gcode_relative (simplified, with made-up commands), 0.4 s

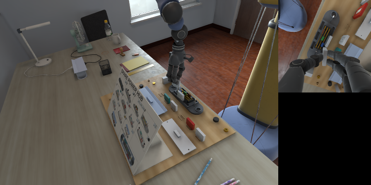R 617 -309 138, 8 2 -100, 99 14 8, 7, tips 0 -14 176, 15 15 177, -15 14 178. Camera 1191 188 707, -41 -64 -65, -77 62 -13

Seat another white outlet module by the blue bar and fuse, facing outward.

G91 G1 X-0.1 Y-5.4 Z-43.7 A-0.1 B0.1 C-18.1 S0.0
